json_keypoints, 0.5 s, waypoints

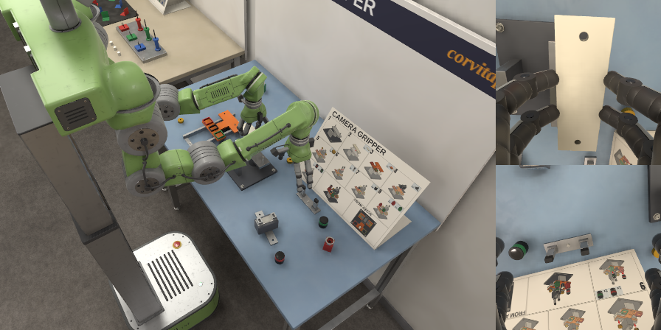R 511 -289 189, 0 0 -100, 21 98 0, 126, tips 18 -74 147, 18 74 147, -18 74 147, -18 -74 147. L 522 -22 135, 0 0 -100, 100 3 0, 38, tips 18 29 146, 18 -25 146, -18 -25 146, -18 28 146. Base. Camera -48 -881 1174, 34 54 -77, 84 -55 -1
{"right": {"points": [511.0, -289.1, 309.2, 495.4, -360.2, 189.1, 525.9, -217.4, 189.4], "thumb": [18.4, -73.8, 146.7], "index": [18.4, 73.7, 146.7], "middle": [-18.4, 73.7, 146.7], "ring": [-18.4, -73.7, 146.7]}, "left": {"points": [521.7, -22.1, 254.7, 550.7, -21.5, 134.7, 493.1, -23.0, 134.6], "thumb": [18.4, 28.9, 145.5], "index": [18.4, -24.7, 145.6], "middle": [-18.4, -25.4, 145.7], "ring": [-18.4, 28.1, 145.9]}, "base": [0.0, 0.0, 0.000]}

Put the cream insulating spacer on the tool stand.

{"right": {"points": [510.4, -289.3, 309.2, 495.7, -360.6, 189.0, 525.4, -217.5, 189.3]}, "left": {"points": [504.1, -52.4, 235.2, 525.8, -52.9, 115.2, 483.0, -53.6, 115.1], "thumb": [18.4, 7.4, 137.8], "index": [18.4, 9.3, 130.6], "middle": [-18.4, 8.5, 131.0], "ring": [-18.4, -9.6, 129.9]}, "base": [0.0, 0.1, 0.000]}
